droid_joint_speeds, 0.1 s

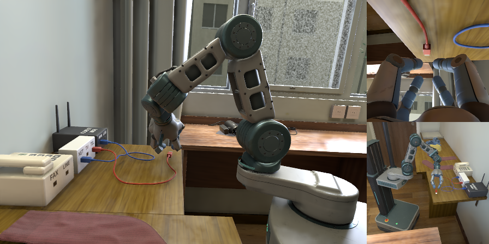R joints -1 -29 13 126 61 34 19, 560 -90 63, 22 -71 -67, 82 -23 52, 36, tips 0 -27 157, 27 0 158, 0 27 158, -27 0 157. Torso joints 538. Base. Camera 167 639 321, 41 -89 -21, -90 -43 6

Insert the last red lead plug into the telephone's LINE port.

[0.04, 0.01, 0.16, 0.10, -0.17, -0.16, 0.25, 0.77, 0.000, 0.000, 0.000, 0.000, 0.000, 0.000, 0.000, 0.000, 0.000, 0.000, 0.000, 0.000, -0.001, 0.000, 0.000, 0.00]
